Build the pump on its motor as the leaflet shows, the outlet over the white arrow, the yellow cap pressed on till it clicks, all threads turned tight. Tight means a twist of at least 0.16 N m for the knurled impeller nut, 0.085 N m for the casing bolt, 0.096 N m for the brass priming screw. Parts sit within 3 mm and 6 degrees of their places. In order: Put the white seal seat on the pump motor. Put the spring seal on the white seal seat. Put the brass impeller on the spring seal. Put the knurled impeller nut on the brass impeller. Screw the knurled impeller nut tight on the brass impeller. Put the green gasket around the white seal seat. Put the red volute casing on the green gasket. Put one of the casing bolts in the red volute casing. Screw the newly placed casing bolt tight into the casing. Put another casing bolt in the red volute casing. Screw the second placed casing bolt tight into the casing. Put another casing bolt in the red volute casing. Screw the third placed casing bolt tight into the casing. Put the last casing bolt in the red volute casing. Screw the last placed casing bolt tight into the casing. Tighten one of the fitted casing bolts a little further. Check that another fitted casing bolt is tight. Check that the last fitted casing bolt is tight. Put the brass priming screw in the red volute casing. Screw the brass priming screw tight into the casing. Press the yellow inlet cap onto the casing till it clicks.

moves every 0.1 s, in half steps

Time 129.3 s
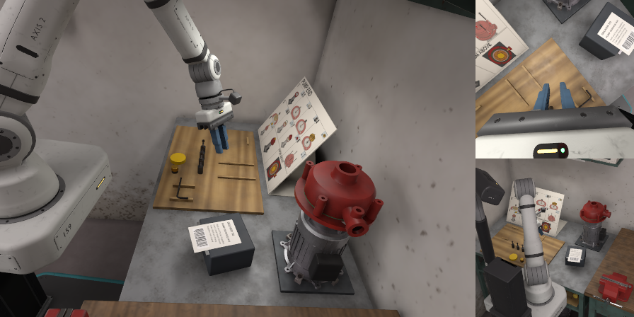C535 R500619429528593477443497418019e440493404

R433558563499520494500
R436556561500518492500
R443552554499516494500
R461544535501510496500
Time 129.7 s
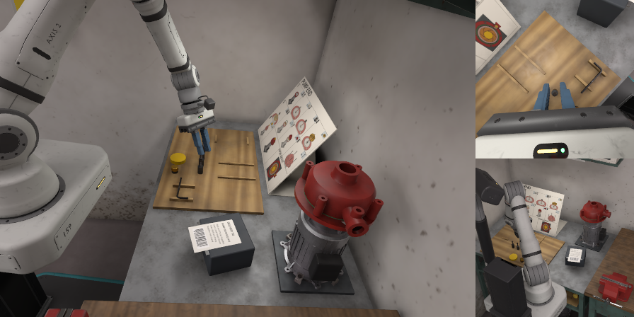C535 R487631442530591472433499426019e438500419

R481536517500504498500
R493522505500502500500
hold
hold
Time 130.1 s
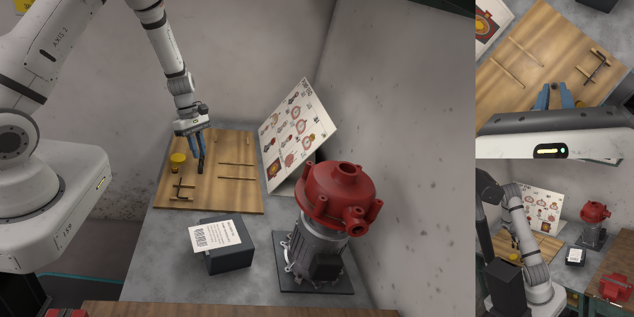C535 R485636444530591471431500428019e439504423

hold
hold
R504508499
R507518497
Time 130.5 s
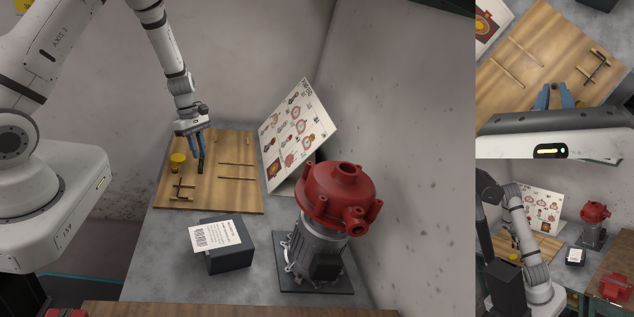C535 R485636444530591471431500428019e439504423

R506522499
R502518500
R500510500
hold
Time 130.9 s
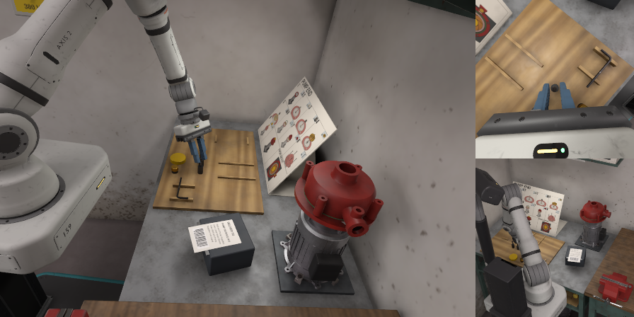C535 R486640444530591471431499428019e441507425

hold
R500500500500500500481
hold
hold
hold
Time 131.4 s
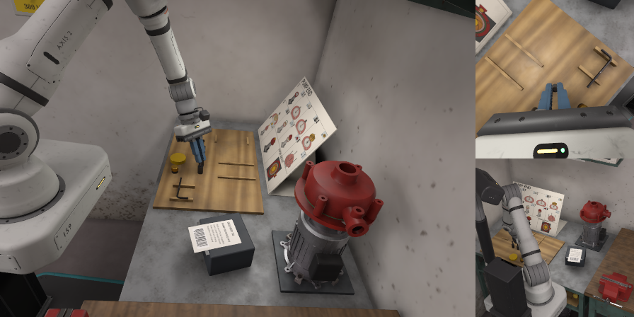C535 R486640444530591471431499428009e441507425

hold
hold
R500482500
R500466500
R500454500
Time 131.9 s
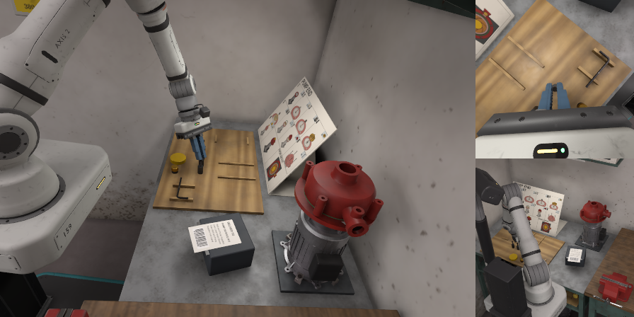C535 R486637444530591471431500428008e440504423

R500446500
R503426496
R507406493
R524404478
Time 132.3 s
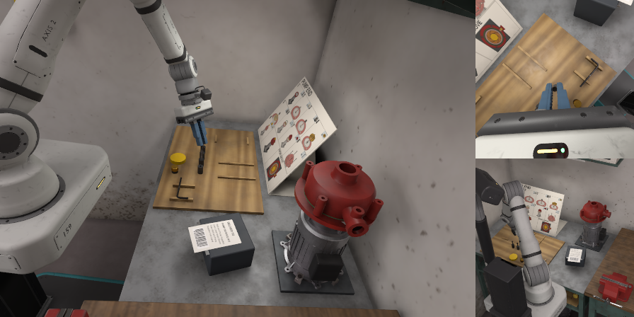C535 R486621443530591471431500427008e434496415

R542414461
R557428448
R562436438
R567440437
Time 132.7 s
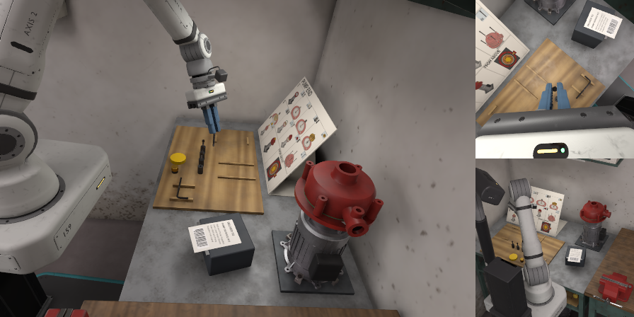C535 R497605433530591471431500427008e433488402

R567440437
R567440437
R567440437
R565440437
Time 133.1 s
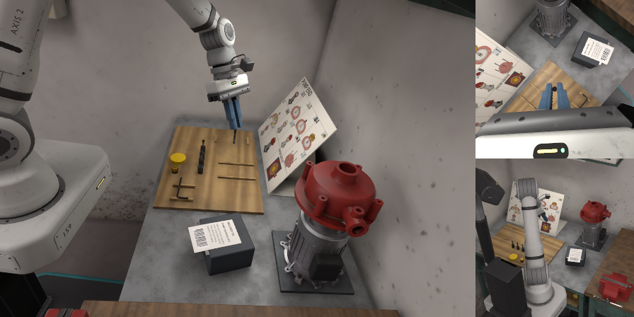C535 R512592419530591471431500427008e433485392

R565440437
R567440437
R567442437
R565442437
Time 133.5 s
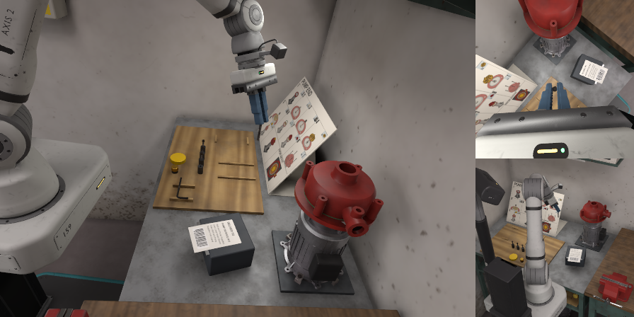C535 R526579406529591472431500427008e435484385

R567444435
R570456432
R574470430
R572484430
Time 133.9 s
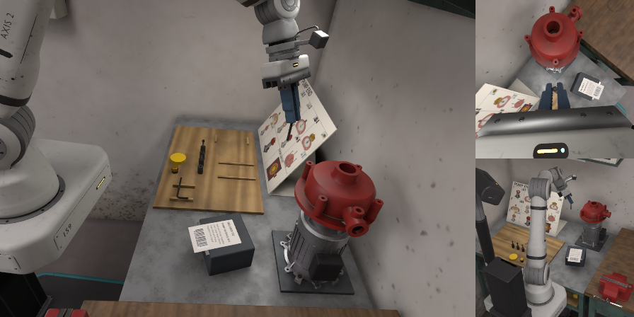C535 R541569391529591472431500427008e441486381

R567496435
R547510456
R525520476
R508514491
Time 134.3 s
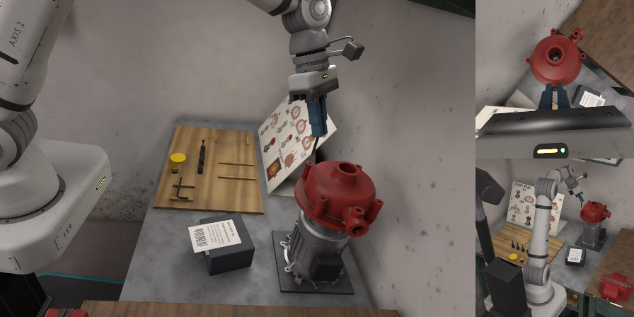C535 R552571381530591471431500427008e449490378

hold
hold
hold
R496506499
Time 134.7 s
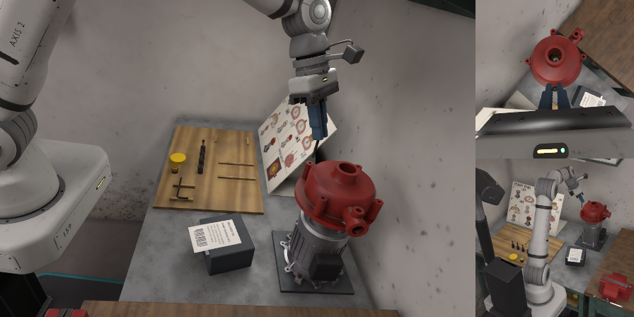C535 R552572381530591471431500427008e449490378

R492512499500502500500
R494512499
R496512499
R498512500
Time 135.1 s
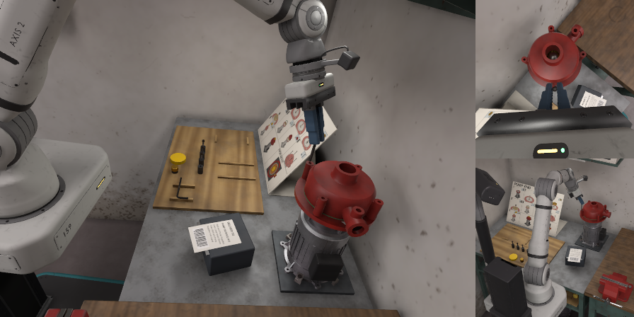C535 R551575380530591471431500428008e449490378

R498510500
hold
hold
hold
R500500500
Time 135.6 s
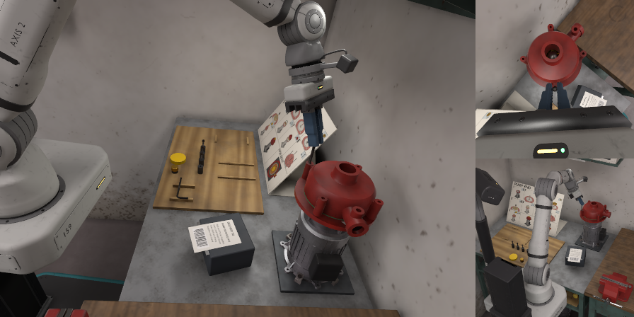C535 R550575380530591471431500428008e449490378

R500502500
R500508500
R500516500
R500524500
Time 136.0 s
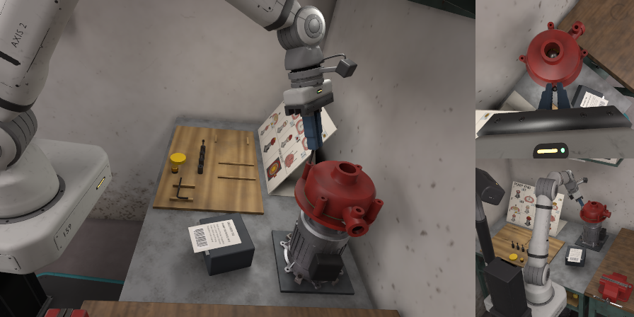C535 R551578380530591471431500428008e450490378

R498528500
R498528500
R500526500
R500524500
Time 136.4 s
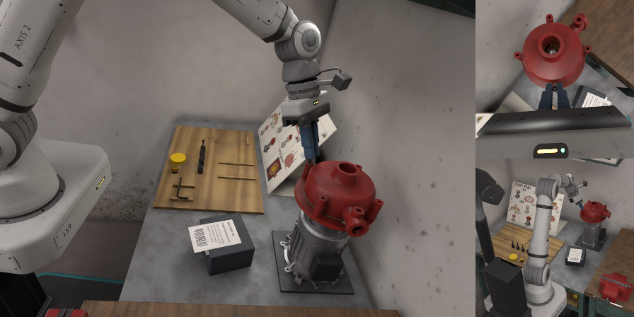C535 R551584380530591471430500428008e452492379

R498522500
R498512502
R498504502
hold
hold
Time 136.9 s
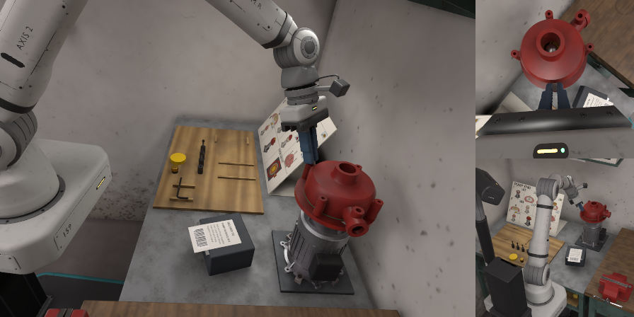C535 R551586380530591471431500428008e453492379

R498502502
R498504502
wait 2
R498504502500500500510
R498504502500500500507
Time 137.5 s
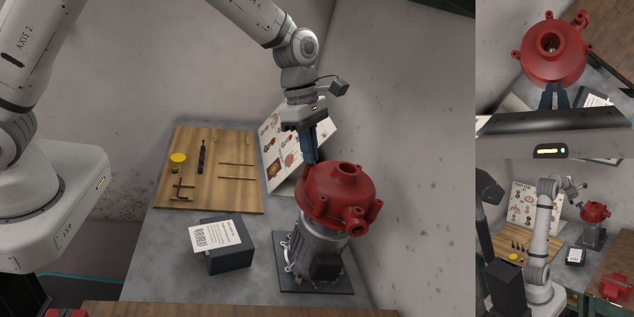C535 R551586380531591470431500428008e452492379

hold
hold
R500498500503492505500
R498494500504478511500
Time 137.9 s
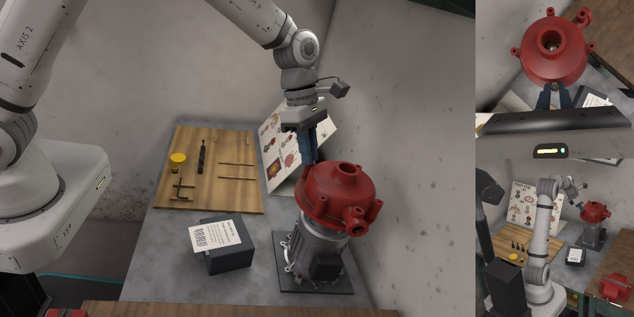C535 R550587380529592473434499425015e453492379

R496492499507464518500
R496492501508450524500
R496494499509444528500
R496496499509442528500
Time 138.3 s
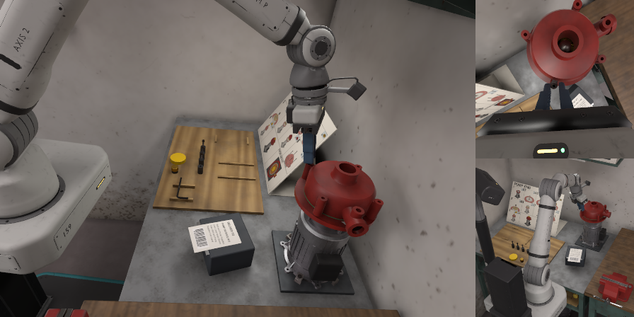C535 R549585380519597488466495406015e454493375

R496496501509442528500
R494496501509444528500
R496498499508450524500
R496500499507462518500
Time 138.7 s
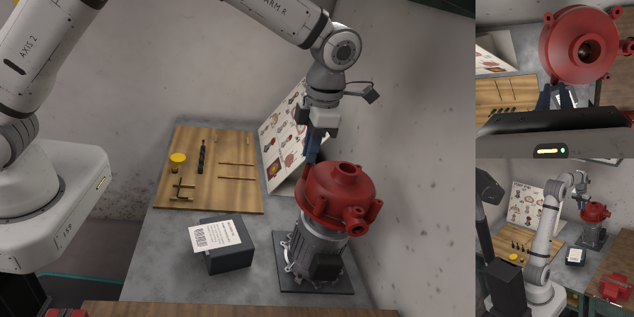C535 R549585381503600499506499400015e459496373

R498500502504476511500
R498502500
R500500500500498502500
hold
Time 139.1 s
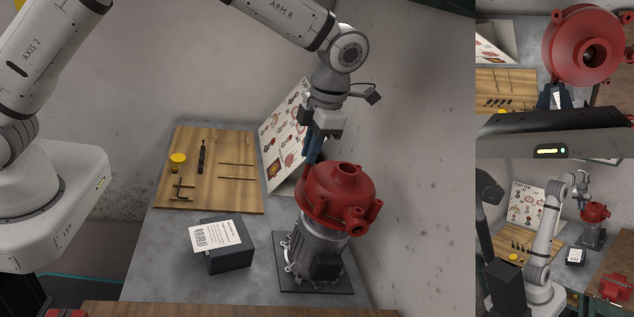C535 R548585381499600500513500401015e461498372

hold
R500504500
R500506498
R502504498
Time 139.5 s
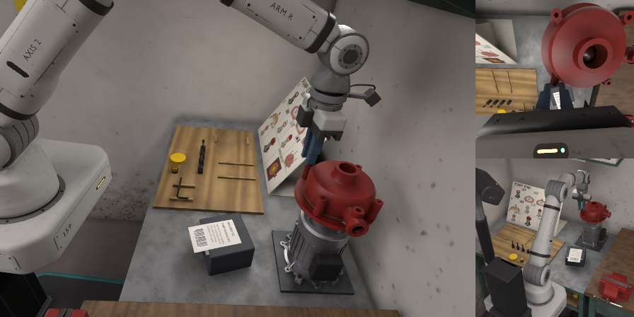C535 R549586380499600500513500401015e462498372

hold
hold
hold
R498500500500500500484
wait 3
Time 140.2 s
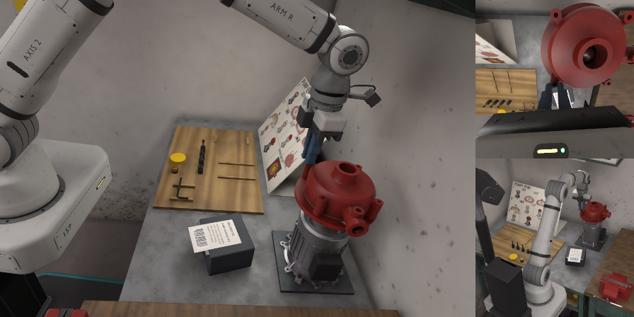C535 R549586380499600500513500401008e462499372

hold
hold
R500500502500526500500
R501500504500574500500
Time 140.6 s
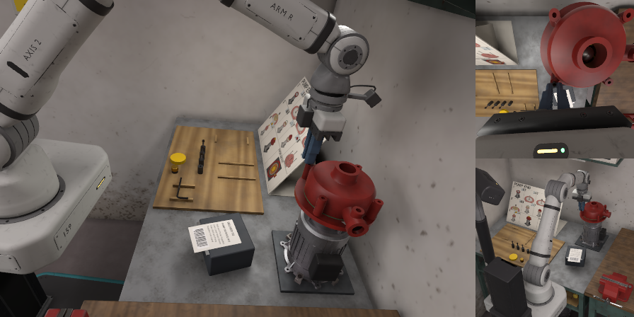C535 R549586381499600500505500400007e462499372

R501500506500606500500
R503500507500616500500
R505500505500618500500
R505500505500620500500
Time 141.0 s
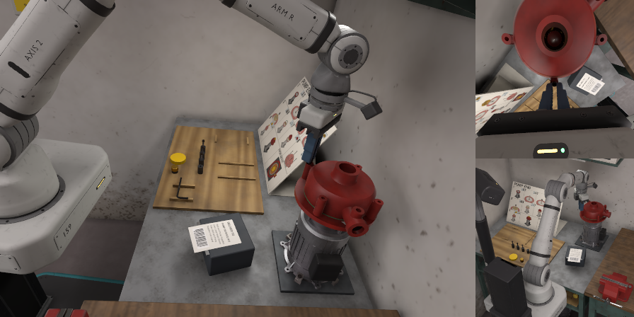C535 R549586382499600500429500429007e462499373

R506500503500620500500
R506500501500618500500
R506500501500592500510
R502500500498544500506
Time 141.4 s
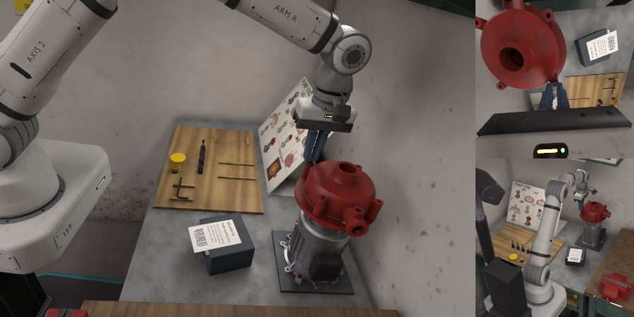C535 R550586382499600501400499504008e463500373

hold
hold
R498498498500474500500
R496500499502426500500
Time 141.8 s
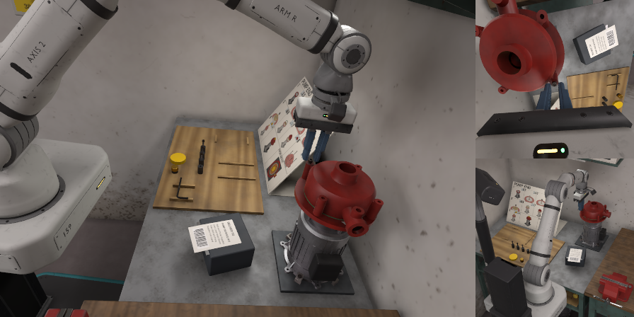C535 R550586382499600500400499501013e463500373

R494500499502392500500
R494500497500382500500
R495498495500382500500
R495500495500382500500
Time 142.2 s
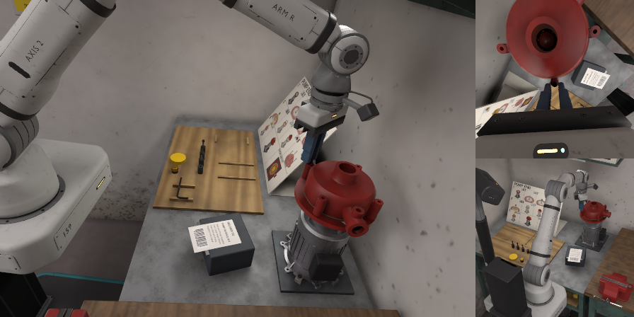C535 R549586382499600500433500426013e462499373

R495500493500382500500
R497500493500382500500
R499500496500408500486
R500500498500454500500
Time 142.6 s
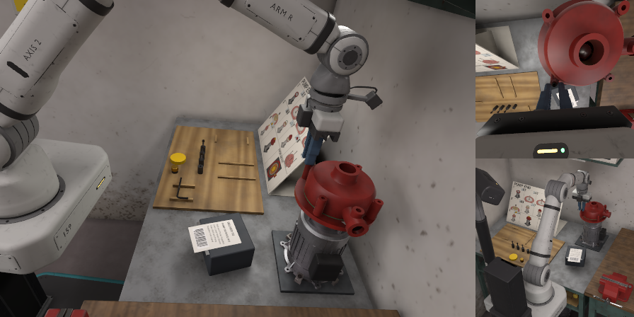C535 R549586380500600500508500400010e462499372

hold
hold
R500498502500528500500
R499498504500574500500
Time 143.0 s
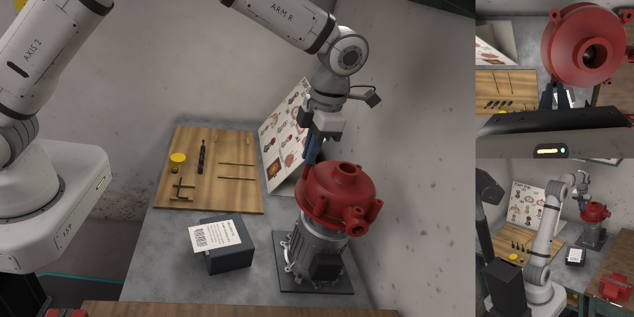C535 R549586381500600500506500400008e462499372

R501498506500608500500
R503498507500618500500
R503498505500618500500
R505500505500618500500
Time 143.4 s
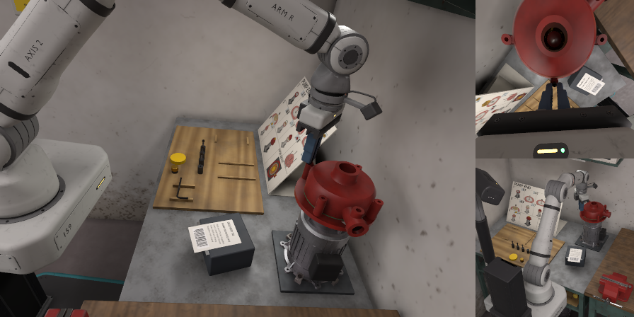C535 R549586382499600500429500430008e462499373

R506500503500618500500
R506500501500618500500
R506500501500592500510
R502500500500546500505
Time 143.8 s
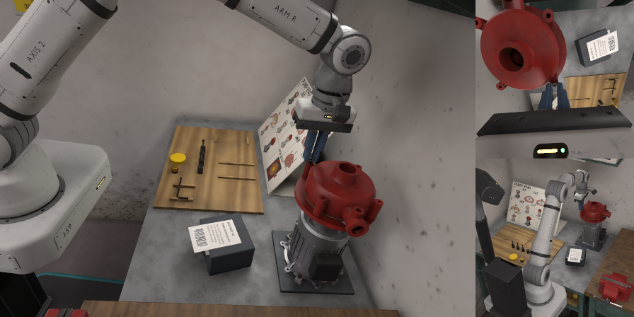C535 R550586382499600500400499503011e463500373

hold
R500498500
hold
hold
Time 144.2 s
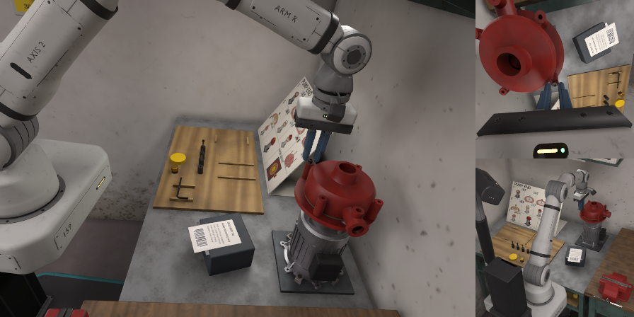C535 R551586382499600500400499509013e463500373

hold
R496500499500450500500
R494500499500400500500
R494498499500382500500
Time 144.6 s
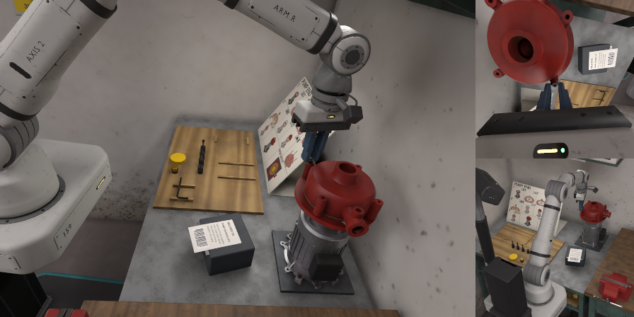C535 R550586382499600500408500462013e463500373

R494498497500382500500
R495500495500382500500
R495500493500382500500
R497500493500382500500
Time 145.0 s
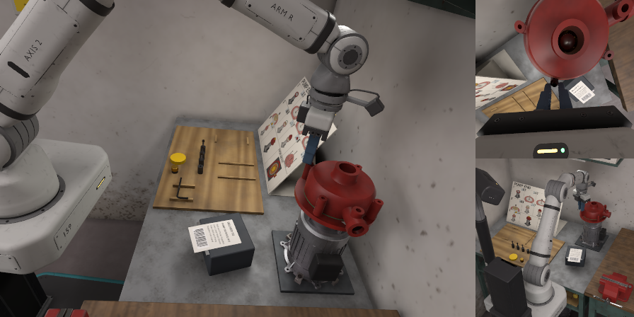C535 R549586381500600500471500404013e462499373

R499500494500390500487
R499500496500430500500
R498498500500474500500
hold
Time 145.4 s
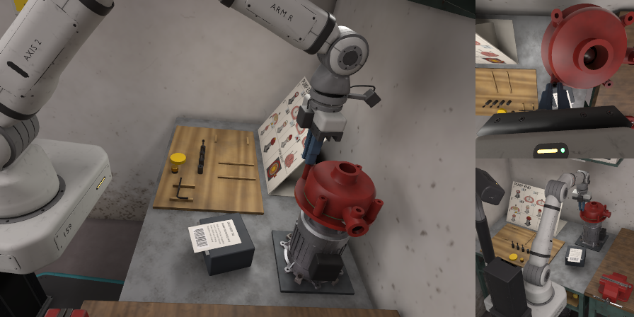C535 R549586380500600500514500401008e462499372

R500498500500508500500
R500498502500550500500
R501498506500596500500
R501498506500616500500
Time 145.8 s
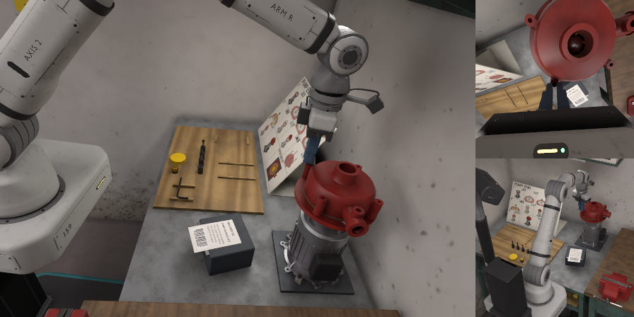C535 R549586381499600500466500406008e462499373

R503498507500618500500
R503500505500618500500
R505500505500618500500
R506500503500618500500
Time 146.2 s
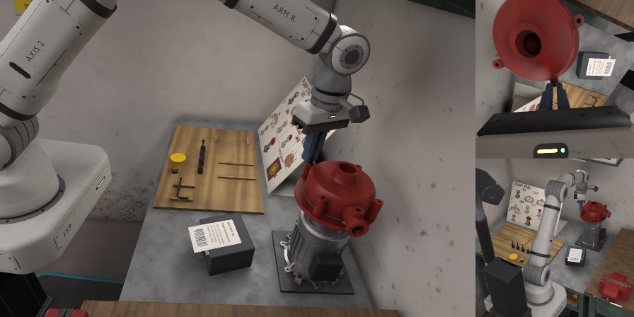C535 R550586382499600500406499467007e463499373

R506500503500610498510
R504500501500570498506
hold
R500500500500504500500
